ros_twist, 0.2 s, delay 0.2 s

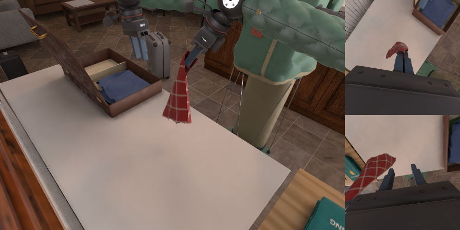R 738 -189 388, 1 23 -97, -12 -97 -23, 45. L 703 11 434, 22 -44 -87, -92 -39 -3, 2. Base. Camera 1146 394 736, -52 -53 -67, -72 69 1

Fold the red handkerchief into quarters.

right_twist: {linear: {x: -0.003, y: -0.019, z: -0.014}, angular: {x: 0.11, y: -0.04, z: 0.18}}
right_gripper: {position: 0.045}
left_twist: {linear: {x: 0.006, y: 0.006, z: 0.006}, angular: {x: 0.08, y: 0.03, z: -0.08}}
left_gripper: {position: 0.003}
cmd_vel: {linear: {x: 0.000, y: 0.001}, angular: {z: 0.00}}
